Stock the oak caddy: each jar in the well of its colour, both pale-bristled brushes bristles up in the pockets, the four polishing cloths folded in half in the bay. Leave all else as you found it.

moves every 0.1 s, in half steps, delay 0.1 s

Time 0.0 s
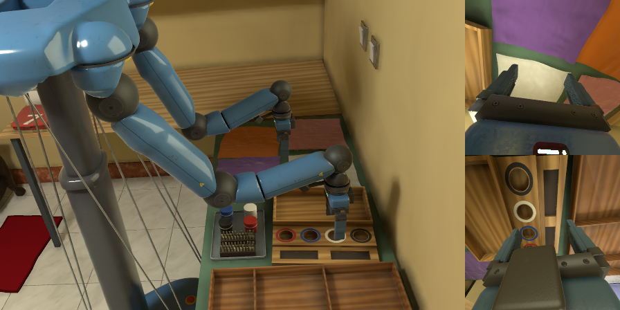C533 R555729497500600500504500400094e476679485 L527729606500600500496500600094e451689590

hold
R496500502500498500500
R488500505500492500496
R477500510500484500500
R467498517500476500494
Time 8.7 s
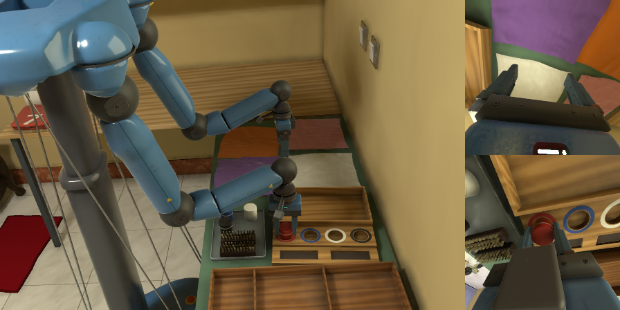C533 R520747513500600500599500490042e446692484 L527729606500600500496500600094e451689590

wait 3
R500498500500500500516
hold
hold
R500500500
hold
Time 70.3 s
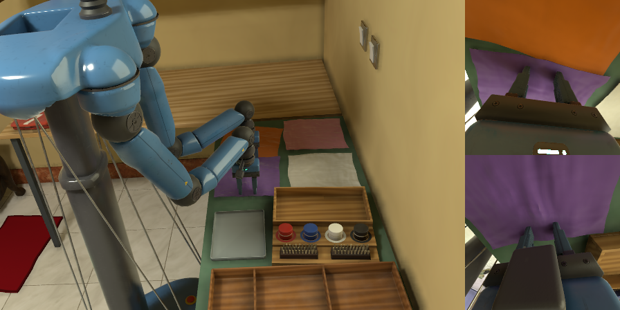C533 R492755578500600500600500495042e448697512 L494755627500600500600500495040e426707587

R502504498500500500492 L500504500500500500493
hold
hold
R500504500
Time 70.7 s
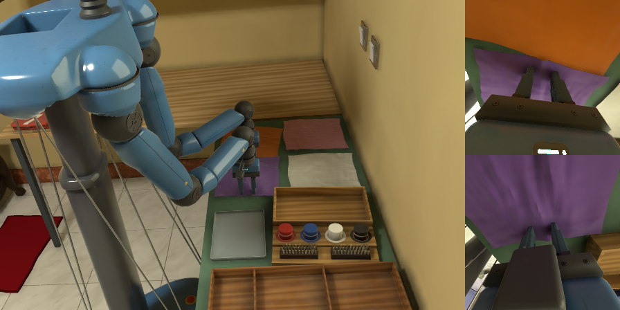C533 R492755578500600500600500495034e448697512 L494755627500600500600500495034e425707587

R500504500500500500492 L502502500500500500492
hold
hold
hold
R502504498500500500493 L500504500498500500493
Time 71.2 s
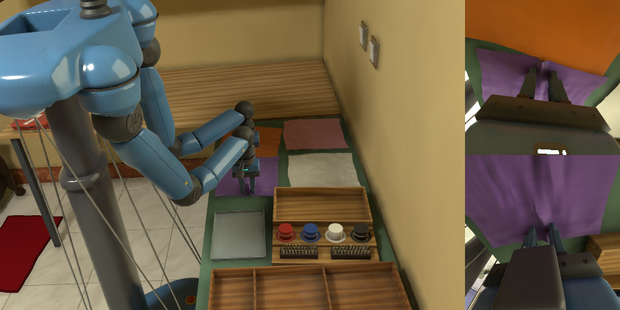C533 R492755578500600500600500495027e448697512 L494755627500600500600500496027e425707587

hold
hold
hold
R500504498500500500492 L502502500500500500492
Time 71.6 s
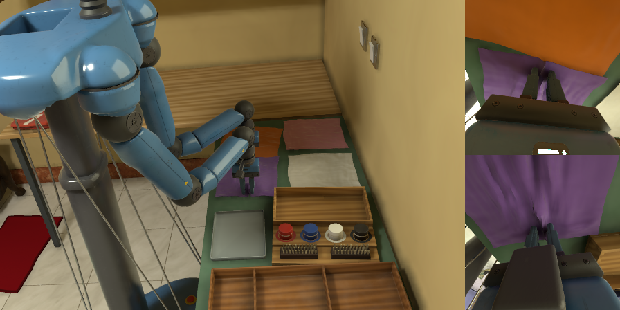C533 R492755578500600500600500495020e448697511 L494755627500600500600500496020e426707587

hold
hold
hold
R500504500500500500495 L500504500500500500495
hold
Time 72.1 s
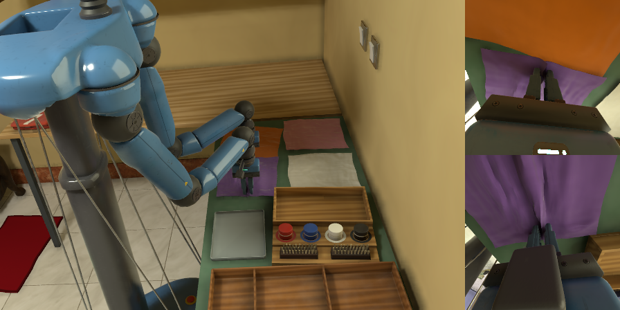C533 R492755578500600500600500495008e448697511 L494755627500600500600500496007e426707587

hold
hold
R500504498498500500495
hold
